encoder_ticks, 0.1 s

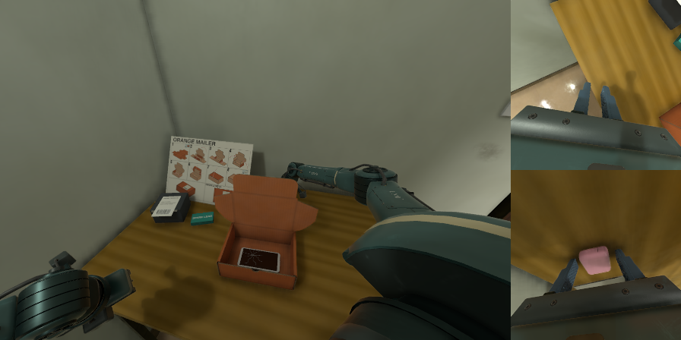R joints 63 57 -83 54 -73 51 -50, 566 -460 15, 34 25 -91, -59 81 0, 69. L joints 82 39 -101 124 48 -82 95, 428 123 112, 45 3 -89, 7 -100 0, 20. Torso joints 399. Base. Head -34 32. Camera 103 -49 569, 71 -47 -53, -55 -83 0
2769,2693,1102,2662,1221,2631,1484,69,2979,2494,896,3461,2598,1119,3134,20,399,0,0,2048,1665,2412

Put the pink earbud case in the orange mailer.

2771,2691,1102,2659,1223,2638,1483,40,2979,2494,897,3461,2599,1119,3134,20,398,0,0,2048,1665,2412
